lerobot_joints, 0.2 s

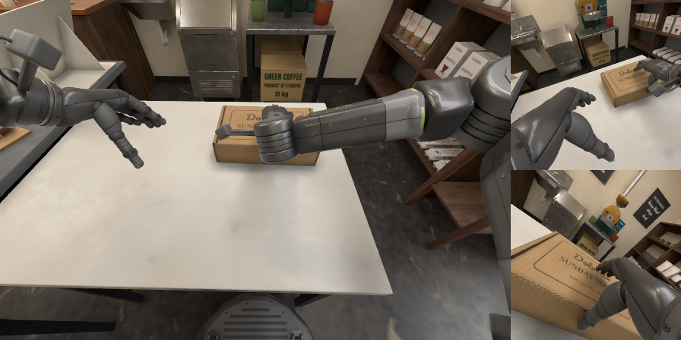R joints 112 21 -110 109 36 -82 107, 574 -37 52, 39 -4 -92, 92 -10 39, 96, tips 15 -12 123, 21 106 124, 4 106 125, -13 107 121, -27 103 103. L joints 116 76 -84 128 89 -65 64, 432 211 163, -1 -42 -91, -100 2 0, 96, tips 15 12 123, 21 -105 125, 4 -106 125, -12 -107 122, -27 -102 104. Torso joints 196. Base. Head 0 43. Camera 146 2 424, 62 0 -78, 0 -100 0
{"right_j1.pos": 111.7, "right_j2.pos": 20.6, "right_j3.pos": -110.3, "right_j4.pos": 109.5, "right_j5.pos": 36.3, "right_j6.pos": -81.8, "right_j7.pos": 107.0, "right_grip.pos": 100, "right_thumb_x.pos": 15.4, "right_thumb_y.pos": -12.1, "right_thumb_z.pos": 123.0, "right_index_x.pos": 21.4, "right_index_y.pos": 105.6, "right_index_z.pos": 124.2, "right_middle_x.pos": 4.2, "right_middle_y.pos": 106.4, "right_middle_z.pos": 125.2, "right_ring_x.pos": -12.9, "right_ring_y.pos": 107.3, "right_ring_z.pos": 121.4, "right_little_x.pos": -27.3, "right_little_y.pos": 102.7, "right_little_z.pos": 103.1, "left_j1.pos": 115.9, "left_j2.pos": 75.7, "left_j3.pos": -84.4, "left_j4.pos": 128.4, "left_j5.pos": 89.3, "left_j6.pos": -65.1, "left_j7.pos": 64.4, "left_grip.pos": 100, "left_thumb_x.pos": 15.1, "left_thumb_y.pos": 12.3, "left_thumb_z.pos": 123.0, "left_index_x.pos": 21.4, "left_index_y.pos": -104.6, "left_index_z.pos": 124.6, "left_middle_x.pos": 4.1, "left_middle_y.pos": -106.2, "left_middle_z.pos": 125.3, "left_ring_x.pos": -12.4, "left_ring_y.pos": -106.7, "left_ring_z.pos": 121.6, "left_little_x.pos": -27.3, "left_little_y.pos": -101.8, "left_little_z.pos": 103.6, "t1.pos": 196.4, "forward.pos": 0.0, "left.pos": 0.0, "turn_left.pos": 0.0, "pan.pos": 0.1, "tilt.pos": 43.1}

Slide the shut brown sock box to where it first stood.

{"right_j1.pos": 114.2, "right_j2.pos": 21.3, "right_j3.pos": -109.7, "right_j4.pos": 112.9, "right_j5.pos": 38.5, "right_j6.pos": -84.0, "right_j7.pos": 107.8, "right_grip.pos": 100, "right_thumb_x.pos": 15.7, "right_thumb_y.pos": -11.0, "right_thumb_z.pos": 123.7, "right_index_x.pos": 21.4, "right_index_y.pos": 105.8, "right_index_z.pos": 124.2, "right_middle_x.pos": 4.2, "right_middle_y.pos": 106.5, "right_middle_z.pos": 125.1, "right_ring_x.pos": -12.8, "right_ring_y.pos": 107.3, "right_ring_z.pos": 121.4, "right_little_x.pos": -27.7, "right_little_y.pos": 104.7, "right_little_z.pos": 102.6, "left_j1.pos": 116.0, "left_j2.pos": 75.7, "left_j3.pos": -84.3, "left_j4.pos": 128.4, "left_j5.pos": 89.4, "left_j6.pos": -65.2, "left_j7.pos": 64.4, "left_grip.pos": 100, "left_thumb_x.pos": 15.0, "left_thumb_y.pos": 12.3, "left_thumb_z.pos": 123.3, "left_index_x.pos": 21.4, "left_index_y.pos": -105.8, "left_index_z.pos": 124.5, "left_middle_x.pos": 4.1, "left_middle_y.pos": -106.4, "left_middle_z.pos": 125.2, "left_ring_x.pos": -12.3, "left_ring_y.pos": -106.1, "left_ring_z.pos": 121.5, "left_little_x.pos": -28.6, "left_little_y.pos": -104.6, "left_little_z.pos": 101.8, "t1.pos": 195.8, "forward.pos": 0.0, "left.pos": 0.0, "turn_left.pos": 0.0, "pan.pos": 0.1, "tilt.pos": 43.1}
